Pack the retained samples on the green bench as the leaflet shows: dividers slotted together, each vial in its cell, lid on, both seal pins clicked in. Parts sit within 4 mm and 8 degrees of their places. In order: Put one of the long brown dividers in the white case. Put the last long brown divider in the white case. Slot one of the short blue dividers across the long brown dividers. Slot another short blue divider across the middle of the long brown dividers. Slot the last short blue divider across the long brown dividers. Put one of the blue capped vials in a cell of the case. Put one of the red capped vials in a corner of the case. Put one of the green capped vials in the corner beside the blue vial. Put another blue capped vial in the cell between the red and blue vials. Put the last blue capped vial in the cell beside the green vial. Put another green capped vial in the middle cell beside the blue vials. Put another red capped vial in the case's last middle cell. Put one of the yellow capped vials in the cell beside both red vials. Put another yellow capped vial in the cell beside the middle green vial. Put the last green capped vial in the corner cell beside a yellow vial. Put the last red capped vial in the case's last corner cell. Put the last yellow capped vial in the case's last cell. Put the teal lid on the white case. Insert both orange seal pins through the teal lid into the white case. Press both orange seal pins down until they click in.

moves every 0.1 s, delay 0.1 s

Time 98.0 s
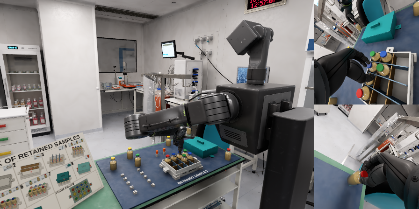C513 R564621601496599510461489591018t512522604i520552605m505553606r492533553l482533548e630557530 L531625497500600500484500401030t512482605i520440605m505439606r492466554l482467548e477562422

R484467436500483500500 L427491516500487500500r500500501
R483479430499483500500 L424495516500487500500l500500501
R482488427499483500500 L424498517500487500500e495485495
R481494425499482500500 L424498517501487501500
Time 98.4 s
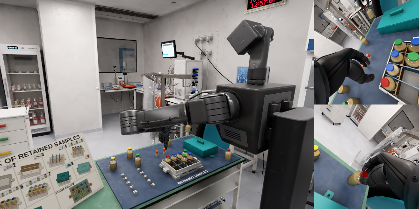C513 R559611582495599510446489583018t512522604i520552605m505553606r491534552l482533547e641551531 L509622503500600499498499400029t513481604i520440605m505439605r492466555l482467550e474556417

R481497425499482500500e504499500 L424499517501487501500
R481499425499482500500 L424498516501487501500
R481499425499483500500 L424499516500487501500
R482500424499483500500 L424500516500487501500
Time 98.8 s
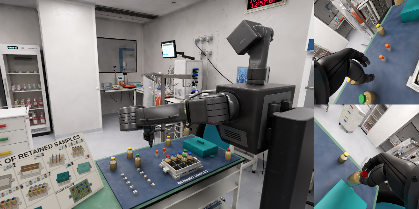C513 R552610560493599509431489572018t512522604i520552605m505553606r491534552l482533547e644551530 L486622510501600500511500401029t513481604i520440605m505439605r492466555l482467550e473552417

R482500424499483500500 L425501517500487501500
R482499425499483500500 L428503516501488501500
R481499425499483500500e479504500 L441507513501489501500
R481499425499483500500 L456510509501492501500
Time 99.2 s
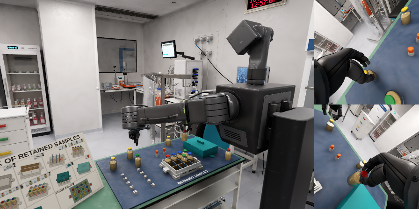C513 R545610538492599507420489559018t512522604i520552605m505553606r491534552l482533547e642553530 L463623516501600500524499403029t513481604i520440605m505439605r492466555l482467550e475552422

R481499425499482500500 L474508505500494501500
R482499425499482500500 L488505502500497501500
R482500425499483500500
R483501426499483500500e462509493
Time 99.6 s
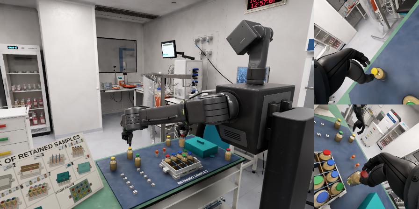C513 R538610516491599505410490543018t512522604i520552605m505553606r491534552l482533547e634555530 L454625519500600500530500405029t513481604i520440605m505439605r492466555l482467550e477555428

R483505428499484500500e461511491
R484510434499484500500e463513489
R488518450500487500500t499504499e471516488
R493523468500491500500e483516491
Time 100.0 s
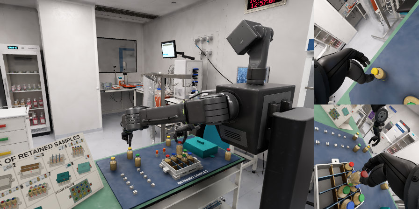C513 R531612494491600503404490527018t512522604i520552605m505553606r491534552l482533547e622558528 L453625519500600500530500405029t513481604i520440605m505439605r492466555l482467550e477555428

R498519484
hold
hold
hold
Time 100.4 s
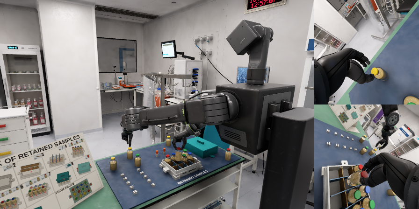C513 R529618489491600503403490522018t512522604i520552605m505553606r491534552l482533547e618563526 L454625519500600500530500405029t513481604i520440605m505439605r492466555l482467550e477555428

hold
L501499499
hold
hold
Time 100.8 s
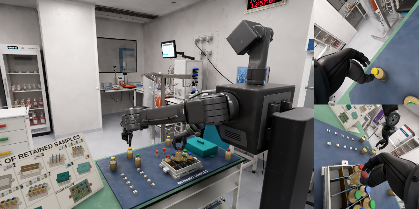C513 R529618489490600503403490522018t512522604i520552605m505553606r491534552l482533547e618563526 L453625519500600500530500405029t513481604i520440605m505439605r492466555l482467550e477555428

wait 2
R502499500 L503498500
hold
L503498500
R502499500
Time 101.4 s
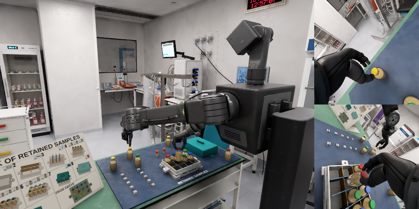C513 R529618489490600503403490522018t512522604i520552605m505553606r491534552l482533547e618563526 L454625519500600500530500405029t513481604i520440605m505439605r492466555l482467550e477555428

hold
hold
R501502500 L502505499
R501506501 L502512499
R501510501 L502516499
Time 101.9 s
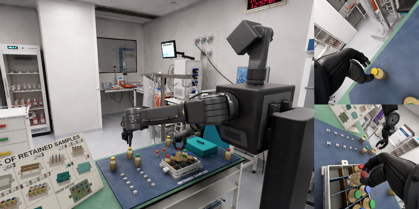C513 R530618489490600503403490522018t512522604i520552605m505553606r491534552l482533547e618563526 L454626519500600500530500405029t513481604i520440605m505439605r492466555l482467550e478555428

R501513501 L502516500
R502513500 L502512500
R502512499 L502509499
R502508499
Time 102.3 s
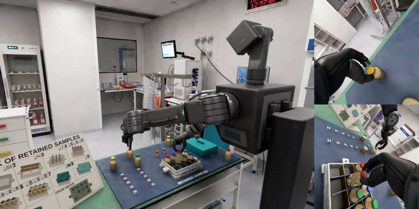C513 R530622489491600502403490522018t512522604i520552605m505553606r491534552l482533547e618565525 L454631519500600500530500405029t513481604i520440605m505439605r492466555l482467550e479558430

R501505499
hold
hold
hold
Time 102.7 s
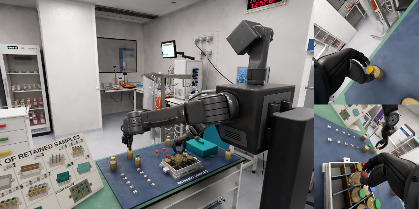C513 R529624489490600502403490522018t512522604i520552605m505553606r491534552l482533547e618567524 L454632519500600500530500405029t513481604i520440605m505439605r492466555l482467550e479559430

hold
R502508499 L502500499t500497500i500505500m500505500
R501517498 L502502499
R501521498 Li500505500
R501520498t500504499m500498499 Lt500497501i500505500m500505500
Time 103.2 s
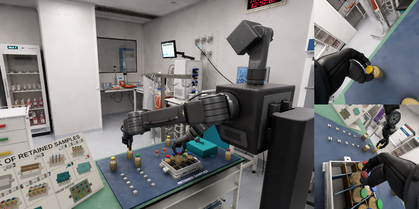C513 R529627489490600503403490522018t512522604i520552605m505553606r491534552l482533547e618568524 L454632519500600500530500405023t513479604i520444605m505443605r492466555l482467550e479559430

R502514499t500501500i500499500m500499500 Li500505500m500505500
R502509499t500499500i500501500m500501500 Lt500497500i500503500m500505500
Rt500498500i500502500m500501500 Lt500500499i500499500m500505500
R501500499t500498500i500503500m500502500 L502497499t500495498i499502499m500501499e501497502
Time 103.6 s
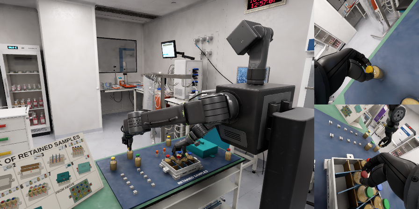C513 R529632489491600502403490522020t512521605i520553605m505553606r491534552l482533547e619571522 L454633519500600500530500405018t513478605i520447606m505448606r492466555l482467550e480560430

R501491500t500497500i500503500m500503500e498492503 L503487499500503500500i499503499r500500498l500500498e497491499
R500481503500501500500t500496500i500506500m500506500r500500501e498486506 L505473498500506500500t500494499
R499474516500505500500t501498500m500506499r500500502l500500501e500481509 L513456494500511500500r500500498
R496474530499510499500t501500500e502480509 L524446488500514500500
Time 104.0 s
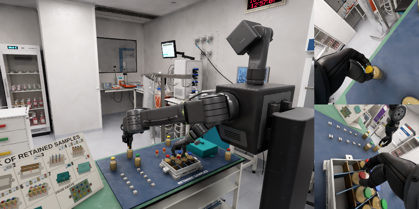C513 R529629489490600502403490522027t512518605i520558605m505558606r491534553l482533547e618570523 L454629519500600500527500404018t513478604i520447605m505447605r492466554l482467548e479557429

R493478547499515499500r500500502l500500501e504481509 L539446481500517500500
R491484559499518498500l500500501e504483508 L551453475500519500500t501496499r500499499l501499499
R490490567499519498500l500500501e503486506 L561467470500520500500
R490494571499520498500m500499500r500500501e500489504 L567479467500520500500
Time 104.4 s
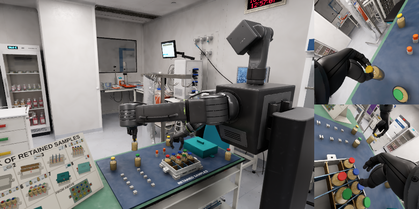C513 R527623503492600503407492537030t512518605i520560605m505561605r491534555l482533549e619564526 L465613513499600501510501400018t513477604i520447605m505447605r492466553l482467548e473549420

R490497572499520498500e497491502 L570489465499520499500
R490498572499520498500l501500501e493492501 L572495465499520499500
R489498572499520498500e488493499 L573498465499520499500
R489499572499521498500e484494497 L573499465499520499500
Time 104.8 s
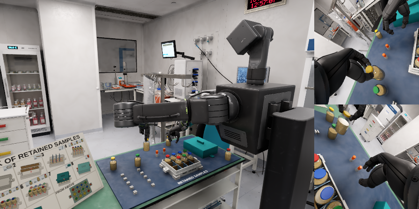C513 R525622526496600502417495555029t512518605i520560605m505560605r491534555l482533550e619561527 L485610502499600501489500401018t513477604i520447605m505447605r492465552l483466547e470545409

R489500572499521498500e479497494 L573499464499520499500
R489500572499520498500e474497492 L572500464499519499500
R490502571500520498500e469499488 L569504466499519499500
R490504568500519499500e463501484 L563509469500518499500
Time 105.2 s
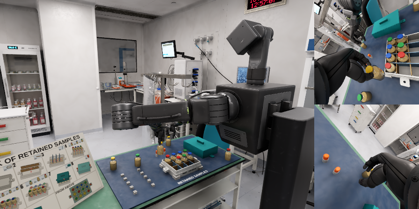C513 R522622548499600500431499572029t512518605i520560605m505560605r491534556l482533550e614559526 L506610491499600500469500405018t513477604i520447605m505447605r492465552l483466547e470546403

R492507556500517499500 L547517477500515499500
R495509542500513499500 L530523485500511499500
R497508525 L516520492
R499505512501504500500 L508513496
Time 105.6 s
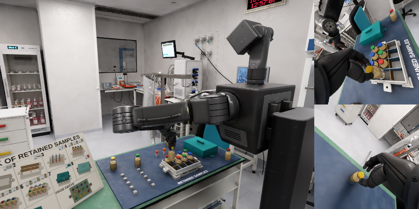C513 R520624565500600499444501583029t512518605i520560605m505560605r491534556l482533550e603559522 L519615483499600500455500411018t513477604i520447605m505447605r492465552l483466547e470548402

hold
hold
hold
hold
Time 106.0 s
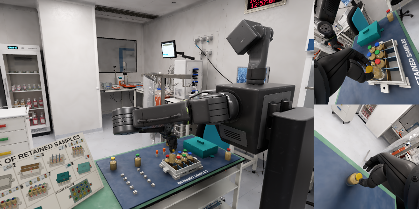C513 R519625568500600500446500584029t512518605i520560605m505560605r491534556l482533550e600560520 L520618483500600500454500411018t513477604i520447605m505447605r492465552l483466547e471550403

hold
hold
L501499500
R502499498 L501500500
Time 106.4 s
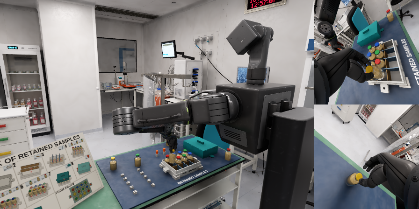C513 R519625568500600500446500584029t512518605i520560605m505560605r491534556l482533550e600560520 L520618483500600500454500411018t513477604i520447605m505447605r492465552l483466547e471550403

hold
hold
L501499500
hold
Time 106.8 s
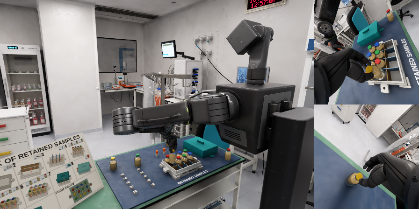C513 R519625567500600500446500584029t512518605i520560605m505560605r491534556l482533550e600560520 L520618483500600500454500411018t513477604i520447605m505447605r492465552l483466547e471550403

hold
hold
R502505499 L502502500
R503512499500501500500 L502505501
R503516499 L502509501
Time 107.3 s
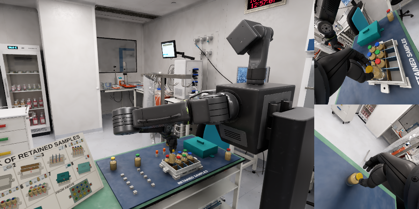C513 R519626567500600500446500584029t512518605i520560605m505560605r491534556l482533550e600560520 L520618483500600500454500411018t513477604i520447605m505447605r492465552l483466547e471550403

R502515499 L502512500
R501512499 L502513499
R502509499 L502512499
R502505499 L502508499
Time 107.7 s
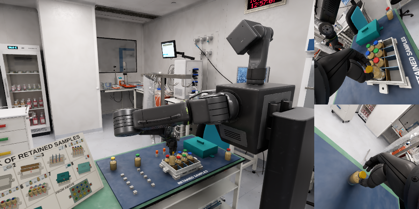C513 R520631567500600500446500584029t512518605i520560605m505560605r491534556l482533550e598563518 L520622483500600500454500411018t513477604i520447605m505447605r492465552l483466547e471552404

hold
hold
hold
L501500500
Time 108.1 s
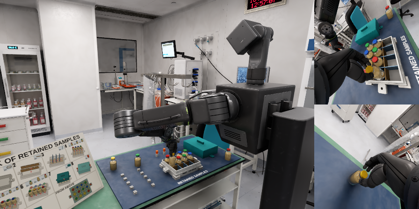C513 R520632567500600500446500584029t512518605i520560605m505560605r491534556l482533550e598564517 L520624483500600500454500411018t513477604i520447605m505447605r492465552l483466547e471553404

hold
hold
R502500499t500503500i500497500m500497500 L501508499
R502502499t500505500i500495500m500495500 L501517498
Rt500505500i500495500 L501521498
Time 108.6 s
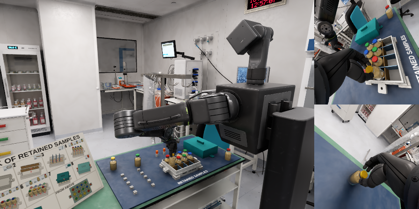C513 R520632568500600500446500584027t513519605i520559605m505559605r491534556l482533550e598564517 L520625483500600500454500411018t513477604i520447605m505447605r492465552l483466547e471553404

Rt500505500i500495500m500495500 L501520499t500497500i500502500
Rt500504500i500495500m500495500 L502514499t500499500i500501500m500501500
Rt500499500i500495500m500497500 L501509500t500501500i500499500m500499500
Ri500494500m500501500 Lt500501500m500498500
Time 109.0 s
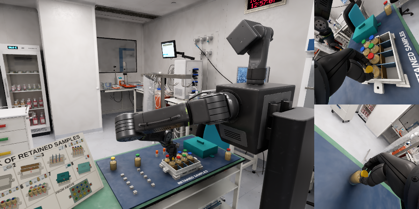C513 R519633567500600500446500584018t513523605i520553606m505554606r491534556l482533550e597564517 L520631483500600500454500411019t513478604i520447606m505447605r492465552l483466547e472556405

R502497499t500506499i499498499m500498499r500500499 L501500500t500502500i500498500m500497500
R503487498500497500500i499500499r500500498l500500498 L499490500500501500500t500503500i500497500m500497500
R503474496500493500500t501508498i499500499m500497499 L494480501500502500500t500504500i500496500m500496500
R506457488500487500500r500500497l500500498 L477474504499505500500t500502500i500495500m500496500r500500501l500500501
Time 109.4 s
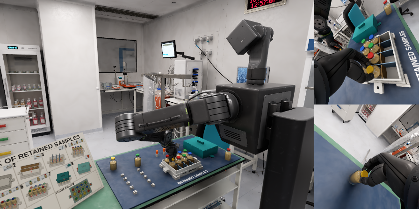C513 R520631567500600500445500584018t512523605i520553605m505554605r491534555l482533549e598564517 L519630483500600500453500412024t513480604i520444606m505444605r492465552l483466547e472557405

R510446477500483500500t501505499i500497499e537472529 L460474509499507500500r500500502
R516446462500480501500l500500499e544472530 L443479513500509500500m500498500r500501502l500501502
R520454448500478500500e546475525 L433485516500509500500r500500502l500501502
R524468437499477500500e543483519 L428490517501510500500r500500501
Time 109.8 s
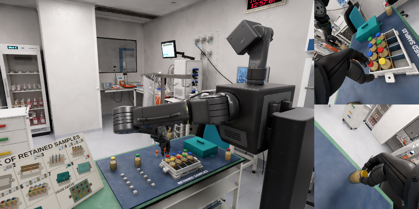C513 R522617560500600501432499573018t513523605i520553605m505554605r492534552l482533547e608557525 L507624486500600499447499415029t513482604i520440606m505440605r492466554l482467549e471549404

R526480431499477499500e538491513 L426494517501510500500r500500501
R527489428499477499500e535494510 L426499517501511500500
R528495427499477499500e529497507 L428502517501510500500
R528498426499476500500 L440506514501509500500
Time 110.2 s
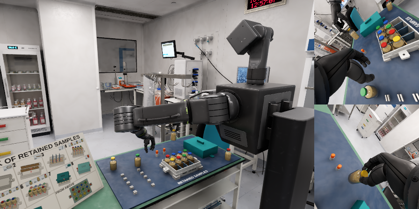C513 R528610540500600502416499555018t513523605i520553605m505554605r492534552l482533547e621553529 L484622493500600499438499421029t513482604i520440606m505440605r492466555l482467550e471549407

R528499426498476500500 L454509511501507500500
R528500426498476499500 L472508506
R528500425498477499500
R527500425499477499500e505503500 L496502500500501501500
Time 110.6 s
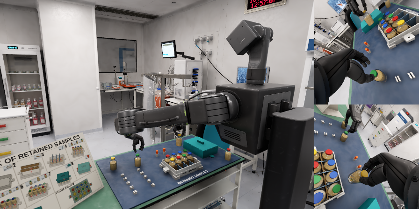C513 R535610518500600501406499533018t513523605i520553605m505554605r492534552l482533547e629553530 L469625497501600500433500426029t513482604i520440606m505440605r492466555l482467550e473554415

R527500426499477500500e501503499
R526504430499477500500e499504499
R524509436499479499500
R518518453499483499500
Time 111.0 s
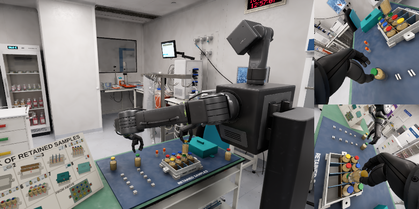C513 R542611495500600501400499510018t513523605i520553605m505554605r492534552l482533547e630554530 L469625497500600500432500426029t513482604i520440606m505440605r492466555l482467550e473555416

R512524470499488499500t499505499i500498500 L501499500
R506521485499493500500
hold
hold
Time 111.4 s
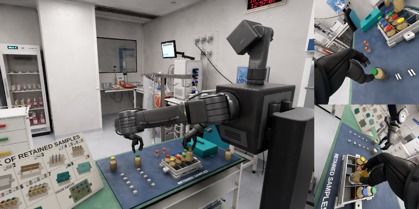C513 R545617486500600500400500497018t512523605i520553606m505554605r492534552l482533547e629559529 L469625497500600500432500426029t513482604i520440606m505440605r492466555l482467550e473555416

R502501499500499500500
hold
hold
hold
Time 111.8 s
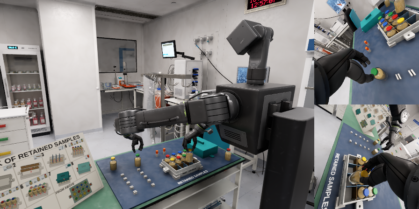C513 R545618485500600500400500496018t512523605i521553606m505554605r492534552l482533547e629560529 L469625497500600500432500426029t513482604i520440606m505440605r492466555l482467550e473555416

hold
R501499500
hold
hold
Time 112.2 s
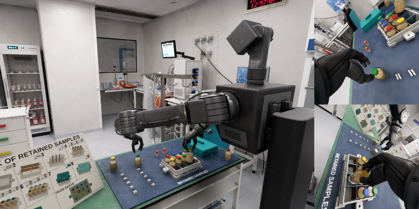C513 R545618485500600500400500496018t512523605i521553606m505554605r492534552l482533547e629560529 L469625497500600500432500426029t513482604i520440606m505440605r492466555l482467550e473555416

R501503500 L502506499
R501507501 L502512499
R501512500 L502516499
R501514500t501505499i499498499 L502515500
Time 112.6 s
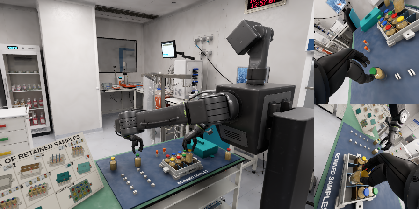C513 R545619486500600500400500496018t512523605i521553606m505554605r492534552l482533547e629560529 L469627497500600500432500426029t513482604i520440606m505440605r492466555l482467550e474556417

R501514500 L502513500
R502513499 L502509500
R502509499 L501505499
hold
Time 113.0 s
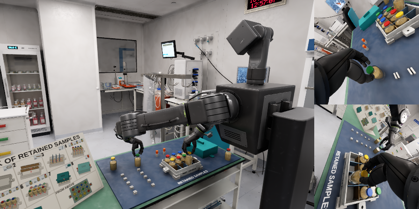C513 R545624486500600500400500495018t513523605i520553605m505554605r492534552l482533547e629563528 L469632497500600500432500426029t513482604i520440606m505440605r492466555l482467550e475558418

hold
hold
hold
R501508499
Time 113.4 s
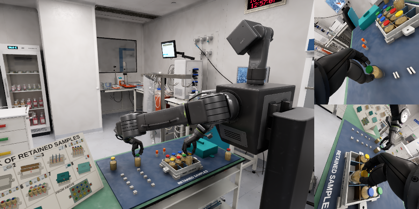C513 R545624486500600500400500496018t513523605i520553605m505554605r492534552l482533547e630564527 L469632497500600500433500426029t513482604i520440606m505440605r492466555l482467550e475559418

R501517499 Lt500497500i500505499m500503500
R502522498 L502500500t500495500i500507499m500505500
R502520498t500504499i500498500m500498499 L502501500i500506500
R502514499t500501500i500499500m500499500 Lt500496500i500504500m500505500
